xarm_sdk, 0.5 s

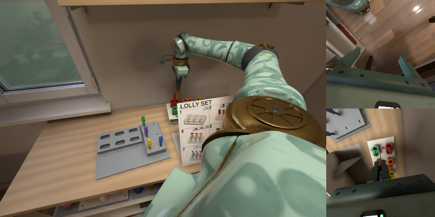R 381 -588 1037, 0 1 -100, 71 -70 0, 7. L 323 430 799, 0 0 -100, 0 100 0, 110. Base. Head -54 43. Camera 102 -67 1416, 43 -60 -68, -81 -58 0
right.set_servo_cartesian([380.7, -588.1, 1036.5, -179.8, -0.5, 45.3])
right.set_gripper_position(52)
left.set_servo_cartesian([323.2, 430.2, 798.5, -180.0, 0.0, -180.0])
left.set_gripper_position(850)
base.move(0.0, 0.0, 0.0)
head.move(-54.2, 42.7)

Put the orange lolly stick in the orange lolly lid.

right.set_servo_cartesian([352.2, -669.2, 1023.9, -179.9, -0.3, 42.6])
right.set_gripper_position(0)
left.set_servo_cartesian([323.2, 430.3, 798.5, -180.0, 0.0, -180.0])
